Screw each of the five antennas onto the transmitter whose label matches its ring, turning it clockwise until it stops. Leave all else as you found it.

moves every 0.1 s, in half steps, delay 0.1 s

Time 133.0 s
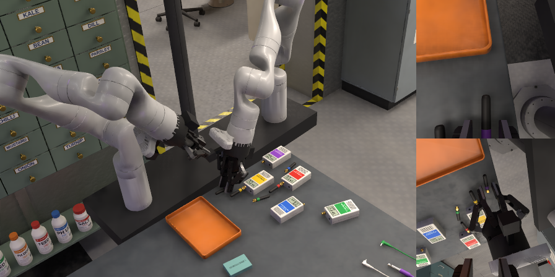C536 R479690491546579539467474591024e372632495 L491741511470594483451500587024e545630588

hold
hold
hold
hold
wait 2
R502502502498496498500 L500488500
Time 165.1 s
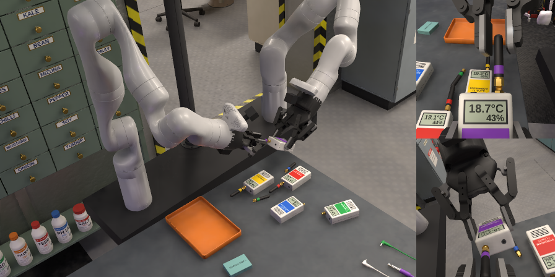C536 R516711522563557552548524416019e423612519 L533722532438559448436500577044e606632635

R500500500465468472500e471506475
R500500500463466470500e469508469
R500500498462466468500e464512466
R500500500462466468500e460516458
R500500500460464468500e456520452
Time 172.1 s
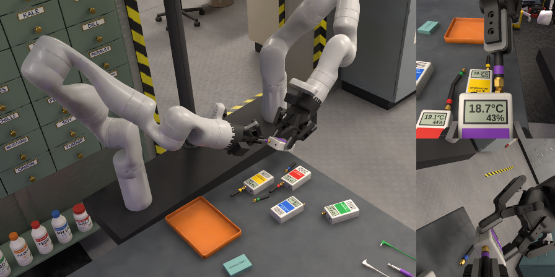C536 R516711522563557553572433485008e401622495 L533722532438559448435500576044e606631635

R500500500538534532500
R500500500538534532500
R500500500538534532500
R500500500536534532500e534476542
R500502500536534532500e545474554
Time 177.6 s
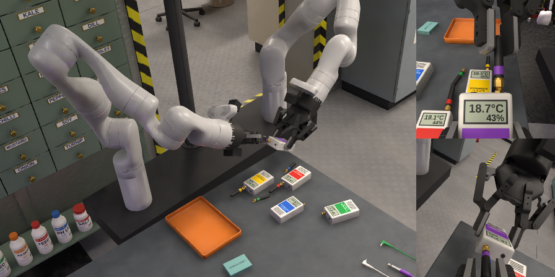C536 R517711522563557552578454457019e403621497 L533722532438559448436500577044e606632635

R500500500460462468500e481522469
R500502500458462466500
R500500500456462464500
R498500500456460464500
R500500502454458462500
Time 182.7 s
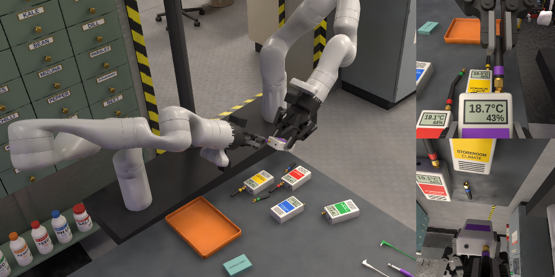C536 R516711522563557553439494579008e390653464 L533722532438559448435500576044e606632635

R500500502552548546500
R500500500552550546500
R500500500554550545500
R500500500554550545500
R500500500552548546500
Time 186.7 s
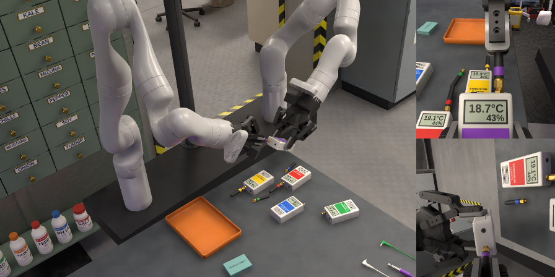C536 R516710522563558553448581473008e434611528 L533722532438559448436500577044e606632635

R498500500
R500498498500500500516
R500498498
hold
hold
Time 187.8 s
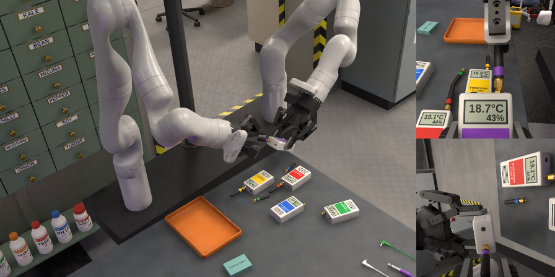C536 R515710521563557552449581473024e433611528 L533723532438559448436500577044e606632635

R477478479498496498500 L508510508502500500500
R481482483490488490500 L504512510508500494500
R490492490479480483500 L498516510513502483500
R494496498473474477500 L488516511519504475500
R498498498469472475500e484500491 L488518511523502469500
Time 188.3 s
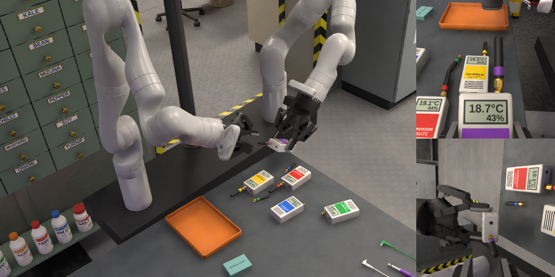C536 R511706518563557553464581455024e431610528 L533727535444569455437500577044e594624632

R498498498469472475500e475500487 L489518513524502467500
R498498498471474475500e479500487 L491516512525502469500
R498500498471474475500e481500489 L491516512523504469500
R498500498471474475500e481500487 L490518510521504471500
R498498498469472473500e479502487 L492522508517502477500
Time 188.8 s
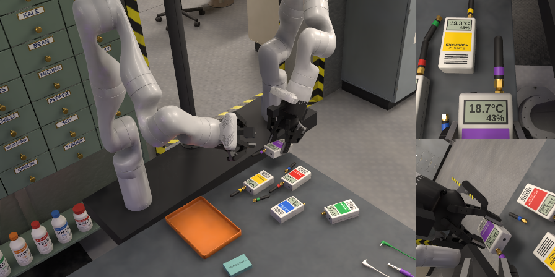C536 R511706517563557553498569427024e425610525 L531732538466590474439500579044e568615624

R498498498467468474500e477502485 L496526506513500481500
R498498498465466472500e475502483 L496530504510500490500
R498500498467468472500e475502483 L496530502504502496500
R500500500475478479500e483502489 L500526500
R498498500485486487500 L500518500
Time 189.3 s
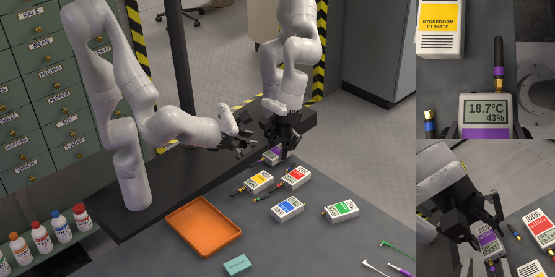C536 R510705517562558553535540415024e419611521 L530739539474595480440500580044e565617616

R498500500492494494500 L500510502
R500500500498498498500 L500504500500500500520
hold
L500502500
hold
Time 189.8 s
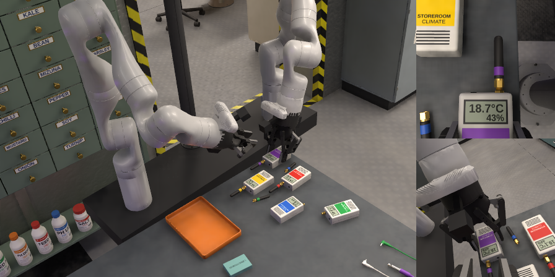C536 R510705517562557553539536415024e419611521 L530741539474595481440500580045e565617616

hold
hold
hold
hold
R502502500496498498494 L502488502
R504502500490492494500 L506474506
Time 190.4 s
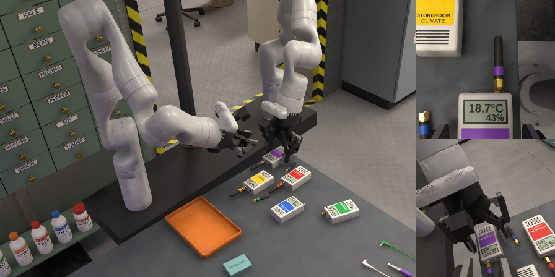C536 R510705517562557553540535415024e419611521 L530741539474595481440499580064e565617616

R506504504479482489500 L512460507498498500500
R510506504467474484500 L516456509500494502500
R512508505461466480500 L514462503504482506500
R514508503457462478500 L514476497509468512460
R514510503457460476500 L518480493511454516500
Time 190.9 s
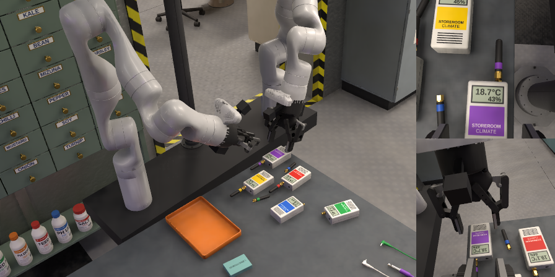C536 R513707518559563551562505422018e420611521 L533731541473594479432497573064e563614624

R516508505457458476500 L522478491511444520500
R514508503457458478500 L522476491513440521500
R514508503457458480500 L524476491515442521500
R514508505459456480500 L522474491515444523500
R516508505461454480500 L524476491515442523500
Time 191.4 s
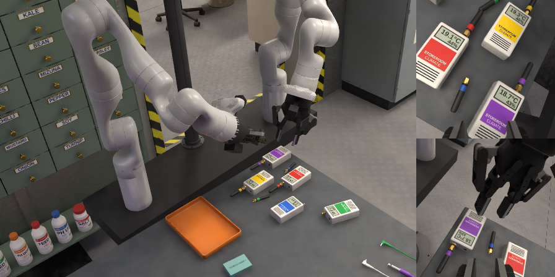C536 R517709519553571547584463460018e421611521 L539724539468591475407474526026e562613628

R514510505461454480500 L524476491515442523500
R514510503461454480500 L522476491517444523500
R514510503463452482500 L524476493517444525500
R514508503463452482500 L522476491517446527500
R514508505463452482500 L524476491519446527500
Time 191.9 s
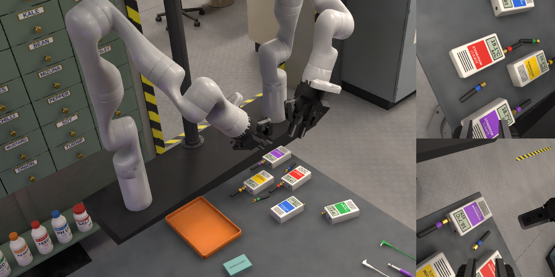C536 R521712520547578543580442518018e423612519 L546717536462587469417453469024e561612630

R514510503465452484500e507504486 L522476491519446527500
R514508505467450484500e509506480 L522476491519446527500
R514508503467448484500 L522476493521448527500
R514508505467448486500 L522476491521450527500
R514508503469450487500 L522478491521450529500
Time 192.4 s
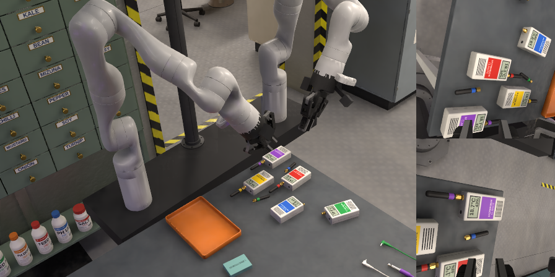C536 R525714521540583537547446570018e426613514 L552710534457583464459447425024e561612630

R514508505471450487500 L522478493521450529500
R514508503471448487500 L522478491523452529500e498502492
R512508505473448489500 L520478491523454529500
R514508503473450489500 L520478491521454529500
R514512505473448489500 L522476493523454531500e500502490
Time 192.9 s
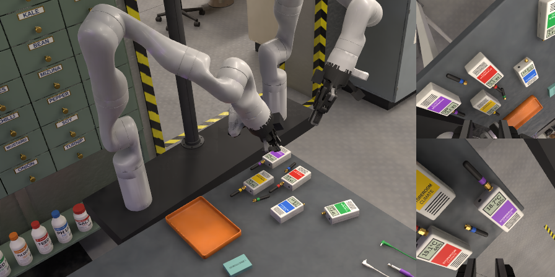C536 R529717522533589532499466594018e432616509 L558704532453578460514462409024e562613628

R514514505473444489500 L522476493525454531500e489504478
R514520503476444491500 L522478491525456531500e491504478
R514526503478446491500 L518478491523458531500e501504484
R512534505480450493500 L518482493521464527500
R512536503482452493500 L512486495515474521500
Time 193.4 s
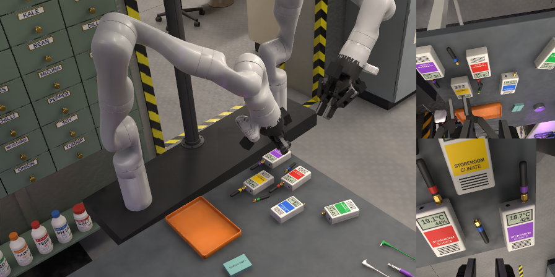C536 R533723524526593527448490585018e440620503 L564697530448573456559494419024e561614624

R510532502486462495500 L510492498511482514500
R506524500492478496500 L506496498
R502514502496490498500
hold
R498502500
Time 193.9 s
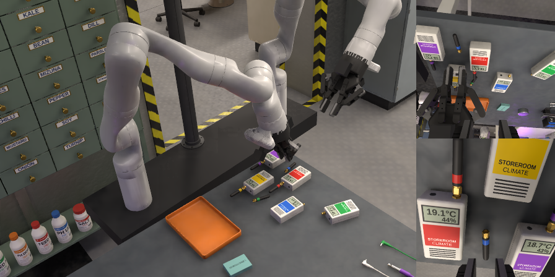C536 R535729524523594524428500569018e444623500 L565695529447572455567504426024e561614624

hold
hold
hold
R502504502500500500497 L500500500502496504500
R504510502 L500500500506490506500
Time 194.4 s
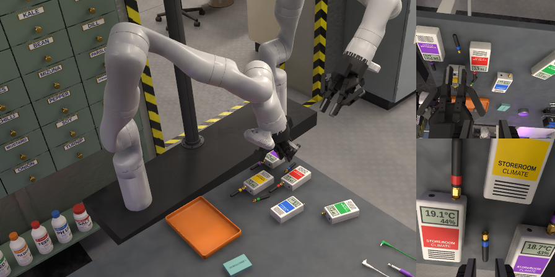C536 R535730524523594524428500570018e444623500 L565695529447572455568505427024e561614624

R506522506 L500502500515480511500
R508534508 L498500500521472517500
R509542512 L500500500525468519500
R511540512 L500500500523470519500
R508528508 L500500500517476515500
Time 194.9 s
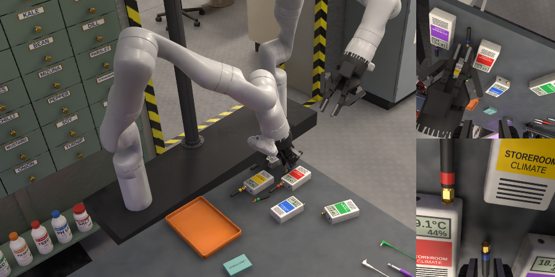C536 R537739527523594524428499569015e450626498 L565695529447572455581528449024e560614623

R502516504 L502500500512484509500
R500506502 L498498500506494506500
hold
hold
R500500500500500500485
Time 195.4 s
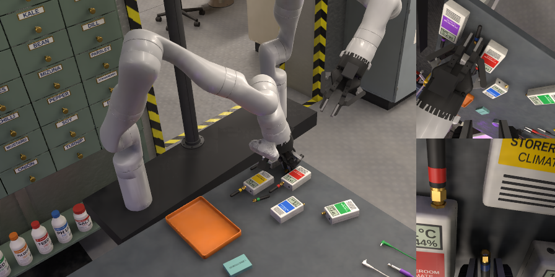C536 R537741527523594524428500569015e451627498 L565695529447572456583535457024e560614623

hold
hold
hold
hold
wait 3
R500488500 L496502496502496502500
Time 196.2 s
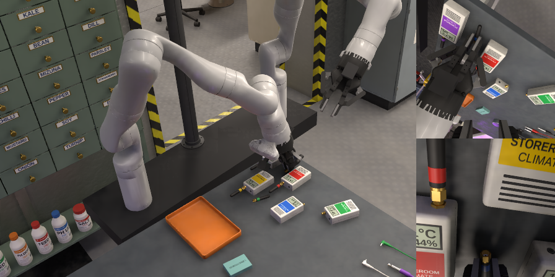C536 R538741527523594524428500569008e451627498 L565695529447572456583535457024e560614623

R500474500 L492504492504490508500
R500460496500500498500 L481510485511480518500
R500454492504500496500 L473516477519468527500
R497452474511504487500 L463518470526462533500e485506473
R494456460521506479500 L463518470526460535500e483508469
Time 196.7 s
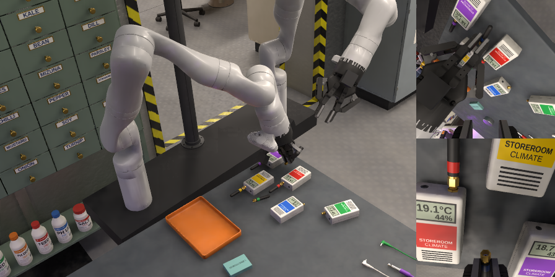C536 R537730525528592527429501570008e444624498 L559698524444568453581556483024e559615619

R492458448527506473500 L463518470526464535500
R491456442531506471500e404540408 L469516471524466533500
R491452438533506468500 L467516472524468533500
R491448432534506464500 L465520470526466537500
R491452440531506469500 L467516474524470533500
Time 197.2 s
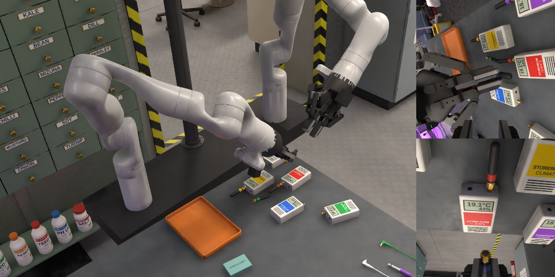C536 R535718511551574544433501574008e423631481 L550703516439561449561577520024e557617613

R492468456523504477500 L477510481517478523500
R497482480513502487500 L488506491511488514500
R500494492 L496502496504496506500
R500498498502500498500
hold
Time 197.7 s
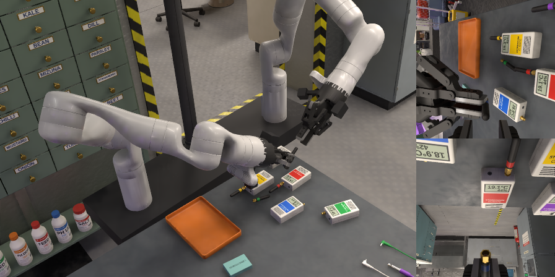C536 R534712503562559552436500576008e409644468 L546705513437558448544582537024e557618610

L500500500
hold
hold
L498502498
L494506494498500500500
L483514489
